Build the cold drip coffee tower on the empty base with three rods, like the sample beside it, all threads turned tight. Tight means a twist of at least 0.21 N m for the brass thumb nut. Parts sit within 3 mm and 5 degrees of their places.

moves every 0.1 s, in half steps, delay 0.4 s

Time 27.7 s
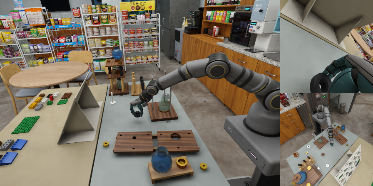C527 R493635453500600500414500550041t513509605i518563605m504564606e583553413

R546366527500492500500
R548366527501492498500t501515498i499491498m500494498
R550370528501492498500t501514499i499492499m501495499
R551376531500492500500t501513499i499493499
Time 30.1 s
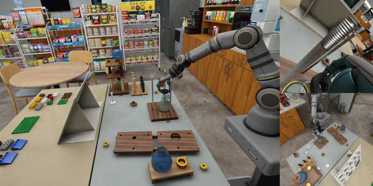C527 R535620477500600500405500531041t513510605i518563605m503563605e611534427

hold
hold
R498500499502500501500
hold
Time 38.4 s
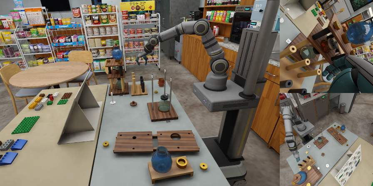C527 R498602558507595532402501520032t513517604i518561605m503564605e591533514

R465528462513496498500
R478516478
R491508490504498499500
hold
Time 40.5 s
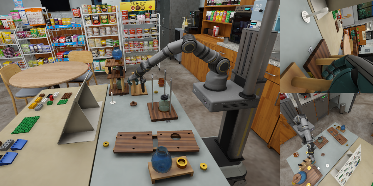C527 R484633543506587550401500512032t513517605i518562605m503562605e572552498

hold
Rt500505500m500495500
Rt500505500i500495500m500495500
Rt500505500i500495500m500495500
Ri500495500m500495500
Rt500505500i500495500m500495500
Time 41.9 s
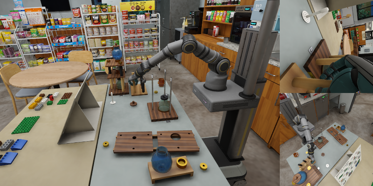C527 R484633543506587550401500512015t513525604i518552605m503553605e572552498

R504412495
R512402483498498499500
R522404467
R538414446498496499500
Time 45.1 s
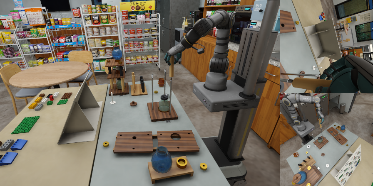C527 R542567459495588547401500489014t512526605i518552605m503553606e621523502

R497500503
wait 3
Rm501495498
R500500500499500502500
R501502498501500504500
R501506498
R501508498
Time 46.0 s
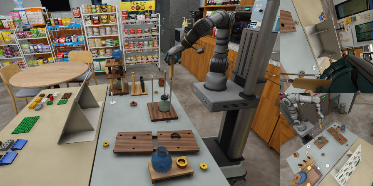C527 R542567459495588547401500489014t512526605i518552605m503553606e621523502

R498510499
R497510501
R499510502
R499510502
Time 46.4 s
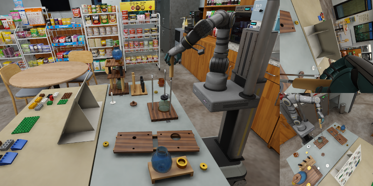C527 R542568459493588547401498489014t512526605i518551605m504553606e621523502

hold
Rt501509497
hold
hold
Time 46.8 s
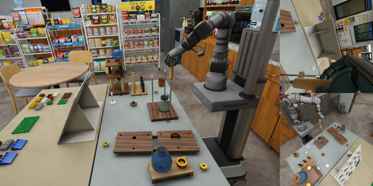C527 R542570459493588547401498489014t512526605i518551605m504553606e621523502

R499518504
R499540504
R499570502
R497588501
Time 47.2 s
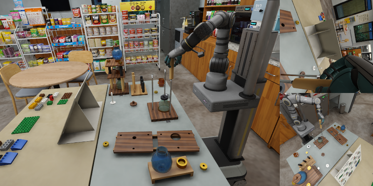C527 R542570458493588547401498489014t513526604i518552605m504553605e621523502

R497604501
R497606501497500501500
R499608502
R499608504
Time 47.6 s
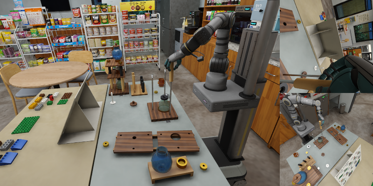C527 R542579459493588547401498489013t513526604i518551605m504553605e621523501

R499608504
R499608502
R499608502
R499606502
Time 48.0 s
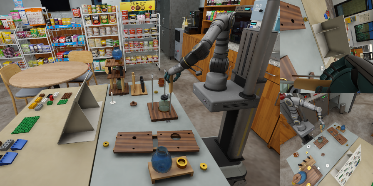C527 R542597458493588547401497490013t513526604i518551605m504553605e618524497

R499602504
R499594504
R499576504
R499558502e486520461
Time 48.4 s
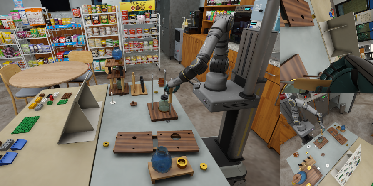C527 R542615458493588547401497490013t513526604i518551605m504553605e613526490

R499542502
R499530504
R499518504
hold
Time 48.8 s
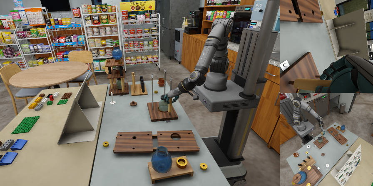C527 R542628458493588546401497489013t513526604i518551605m504553605e609530482

hold
hold
hold
R499502502
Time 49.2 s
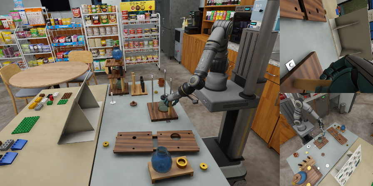C527 R542632458493588546401497489013t513526604i518551605m504553605e609532479

R499506502t500508498m500494497
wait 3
R499500502
hold
hold
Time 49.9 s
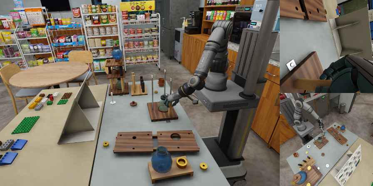C527 R542633458493588546401497489013t513526604i518551605m504553605e608532479

hold
R499500502
hold
hold
hold
Rt501506499i499498500m500496499
Rt500502500i500499500m500499500
Rt500499500i500501500m500501500
Rt500499500i500501500m500501500
Rt500498500i500502500m500502500
Rt500497500i500503500m500503500
Rt500493500i500508500m500506500
Rt500491500i500511500m500509500
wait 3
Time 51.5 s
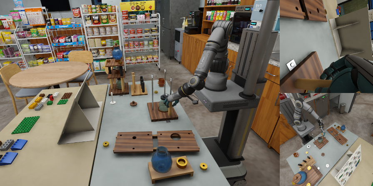C527 R542633458493588546401497489020t513523605i518554605m504557605e608532479

hold
R499494502t500499500
R499476502
R499450502
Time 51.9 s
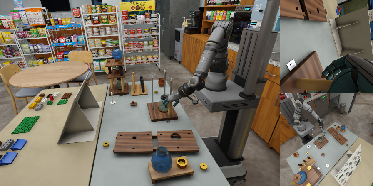C527 R542633458493588546401497489037t513515605i518564605m504565606e608532479

R499418502
R497390501
R499370504
R499362504
R498358506
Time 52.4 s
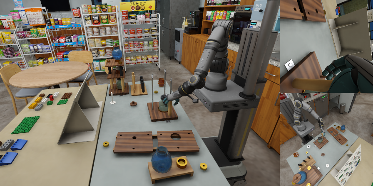C527 R542628458493588546401497489038t513514605i518564605m504565606e610529483

R495364509501502498500
R490378518498504499500
R486402529494506498500
R478434545490510499500
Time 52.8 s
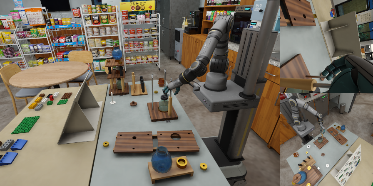C527 R542608459492588546401497489038t513514605i518564605m504565606e617525495

R468460561485514499500
R456484584481522500500
R445498603477526500500
R439510620472530501500
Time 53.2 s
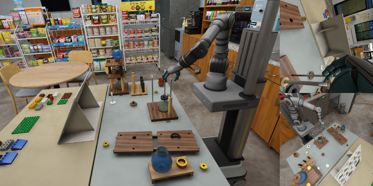C527 R541590461494589545400497491038t513514605i518564605m504565606e620524500

R434516627470532502500
R433522631469532504500
R433526631469532504500
R435528632470532506500
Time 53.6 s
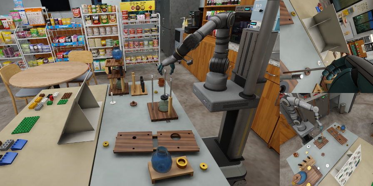C527 R534586474499594535400498504038t513514605i518564605m504565606e622523506

R435530630470532508500
R435532630471532511500
R435534630473532512500
R435534630472532513500
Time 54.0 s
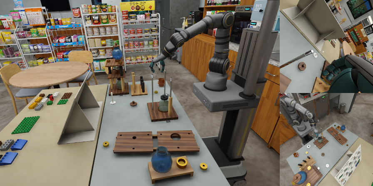C527 R523590495503598517402499522038t513514605i518564605m504565606e620523507

R438536629474532514500
R438536629473532516500
R438536629475532517500
R438538629475532517500
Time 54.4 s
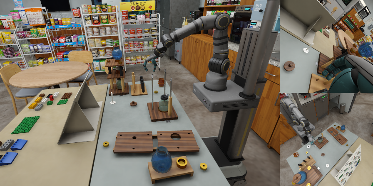C527 R513595515500600501408499539038t513514605i518564605m504565606e611525504

R438538627474532519500
R438538627476532519500
R439538625476532521500
R440538623478532522500
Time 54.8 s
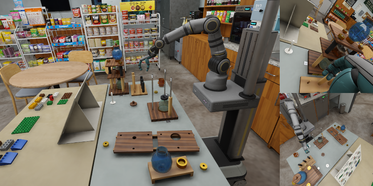C527 R502601535490599487417499555038t513514605i518564605m504565606e598529506

R442538615479532522500
R450532601482528521500
R457526585485522518500
R467520563488516515500
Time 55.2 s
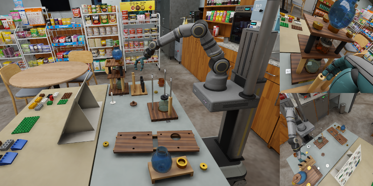C527 R492607556477594477428500569038t513514605i518564605m504565606e586537516

R477514543492512510500
R486508523
R492502510
hold
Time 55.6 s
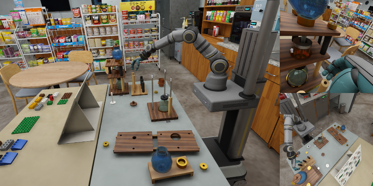C527 R484612573463589472439500580038t513514605i518564605m504565606e579546526

hold
hold
hold
hold
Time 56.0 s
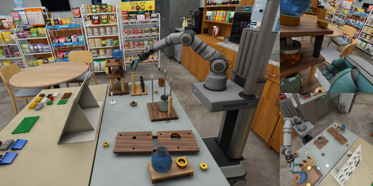C527 R481613577459587471443500582038t513514605i518564605m504565606e578548528

R501498498
R501498496
hold
R501500498
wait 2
R500518500t500501500m500499500
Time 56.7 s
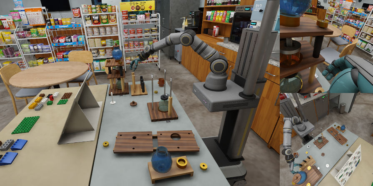C527 R481613576459587471443500582038t513514605i518564605m504565606e578548528

R502538501t500508499i500496499m500497499
R502560501t500502500i500498500m500497500
R501572503t501509498i500495499m500497499
R500574500t500498500i500500501m500499500
R502570501
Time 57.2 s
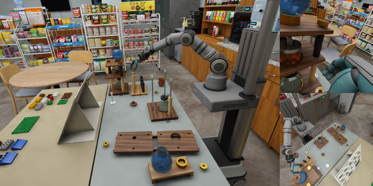C527 R481615576459587471443500582036t513515604i518564605m504564605e578549528

R502558501
R502544501
R500526500
R500514500
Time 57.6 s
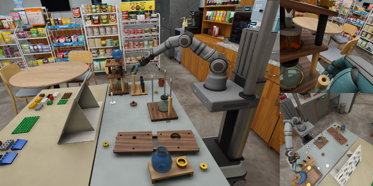C527 R481626577459587471443500582029t513520604i518561605m504562605e577552531

R500504500
hold
hold
Rt500504500i500494499m500496500
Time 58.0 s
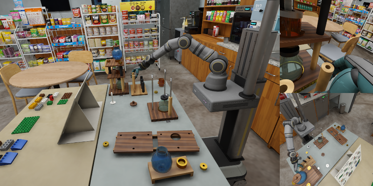C527 R482633577459587471443500582033t513517604i518562606m504562605e576555534

hold
Ri500494499m500496500
Rt500503500i500496500m500496500
Rt500503500i500497500m500496500
Rt500503500i500497500m500496500
Rt500503500i500496500m500495500
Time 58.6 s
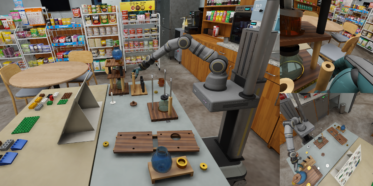C527 R482633577459587471443500582026t513520604i518557605m504559605e576555534

Rt500504500
Rt500499500i500501500m500495500
Rt500502500i499499500m500500499
Rt500507499i499496499m500499499
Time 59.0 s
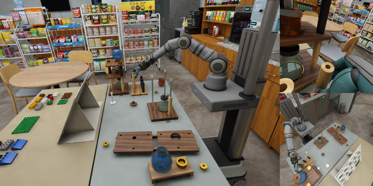C527 R482633577459587471443500582019t513522604i518554605m504554605e576555534

Rt500508498
R500488500t500505499i500497499
R500466500t500505499i500496499
R501436498
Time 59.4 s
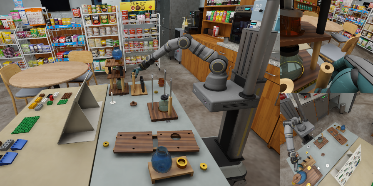C527 R482633577459587471443500582018t513522605i518553605m504552605e576555534

R501406496t501507498i500495498m500497499e509462461
R505384493500498500500i500495499e517454457
R508370488500494500500t501508498e523450459
R513374481500490500500m500497499
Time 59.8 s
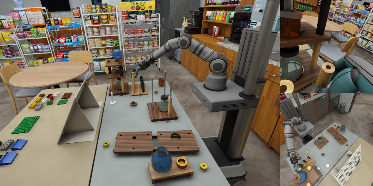C527 R482630577459587471443500582017t513523604i518553605m504553605e577553533

R516386478500488500500
R519410471500484500500i499495498
R525434464501480498500
R534450451503472499500
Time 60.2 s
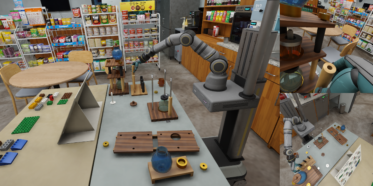C527 R482612575460587471441500581016t513524604i518552605m503552605e580545526

R546456436503464499500
R552456423503458499500
R558456414501454498500t500509498i500494499m500496499
R559458411501452498500
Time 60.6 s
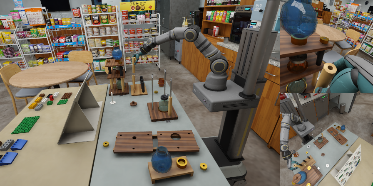C527 R486598570463587467434500575015t513524604i517552605m503552605e586539524

R560458409501452498500
R561458411501452498500i500494498
R561458411503450497500
R561460411503450499500
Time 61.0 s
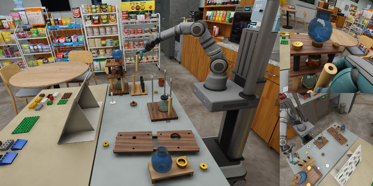C527 R494591560470588462421499561015t513524604i517552605m503552605e594533522

R560460409503450499500
R560458409501452498500
R560458409501452498500
R560458409501452498500
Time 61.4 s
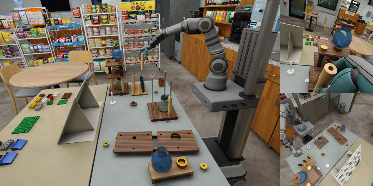C527 R505584543483588456406499534015t513524604i518551605m503552605e605527518

R560458409503450499500
R560458409503450499500
R560458409503450499500
R560462409503452499500
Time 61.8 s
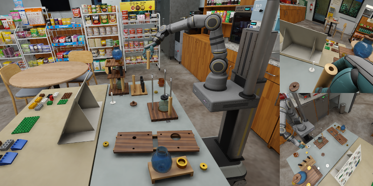C527 R516577528496589455400499508015t512524604i518551605m503552605e613524513

R559466411503452499500
R554474417502456501500
R547484427500460500500
R537492443500470500500
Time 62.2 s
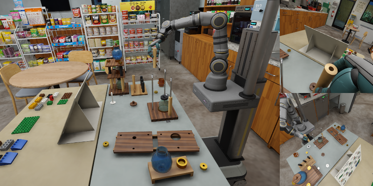C527 R526571513508590457402500480015t512524604i518551605m503552605e619523510

R527500459501478498500
R517504474500486500500
R509504486
hold
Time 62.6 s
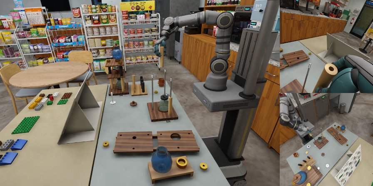C527 R535567500518590461409500457015t512524604i518551605m503552605e624523507

hold
hold
hold
hold
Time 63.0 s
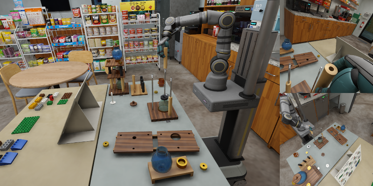C527 R538567496521591463413500450015t512524604i518551605m503552605e625523507

hold
R497500503
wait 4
R498500499503500499500
R497502501504498499500
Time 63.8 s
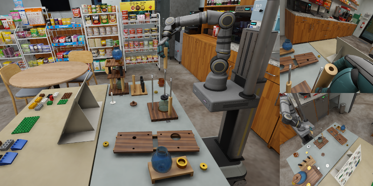C527 R538567496521591463413500450015t512524604i518551605m503552605e625523507

R497504501
R497506501504500499500
R497508501
R498510499
R498510499
R498512499
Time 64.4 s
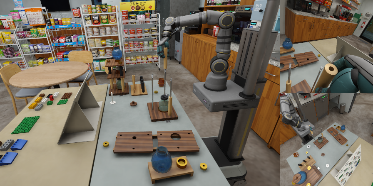C527 R538567496521591465414501450015t512524604i518551605m503552605e624523507

hold
R499506502
hold
hold
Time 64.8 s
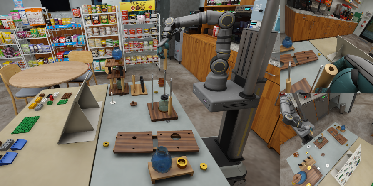C527 R538569496521591466413501450015t512524604i518551605m503552605e624523507

hold
R499518502
R500540500
R500570500
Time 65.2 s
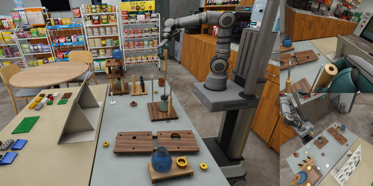C527 R538570496521591466413501450015t512524604i518551605m503552605e624523507

R497588501
R499602502
R499606502
R499608502
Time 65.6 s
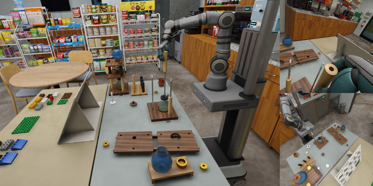C527 R538575496521591466413501450015t512524604i518551605m503552605e624523507

R500606500
R500606500
R499606502
R499606502
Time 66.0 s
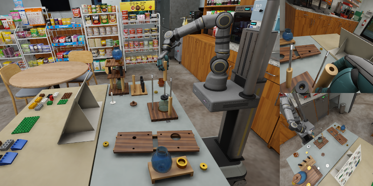C527 R538590496521591465413501450015t512524604i518551605m503552605e621523508

R499606502
R500602500
R500594500
R499576502
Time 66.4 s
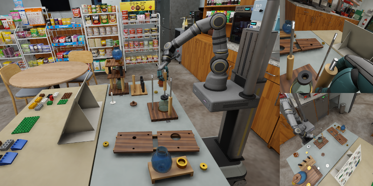C527 R538610496521591465413501450015t513524604i518551605m503552605e612524511

R499558502
R499542502
R500530500
R500518500
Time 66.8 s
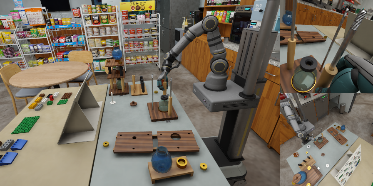C527 R538625496521591465413501450015t513524604i518551605m503552605e602528514

hold
hold
hold
R499500502
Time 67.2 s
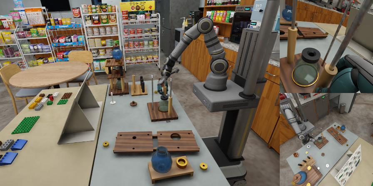C527 R538631496521591466413501450015t513524604i518551605m503552605e598529516

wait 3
Rt500506499i499497499m501498499
Rt500501500i500499500m500499500
Rt500499500i500501500m500501500
Rt500498500i500501500m500502500
R500500500t500498500i500502500m500502500
Rt500497500i500503500m500503500
Rt500493500i500509500m500508500
Rt500492500i500510500m500510500
Rt500494500
